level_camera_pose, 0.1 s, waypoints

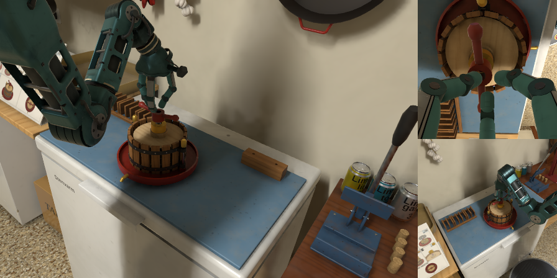R -115 396 773, 0 100 0, -91 0 -42, 21, tips 0 -17 153, 16 9 153, -18 10 153. Base. Camera 611, 5 54 84, 100 -8 0
R471599443500600500409500458021t500500500i500500500m500500500 B500500500

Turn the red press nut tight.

R467600438500600500418500443009t500506499i494497499m506497499
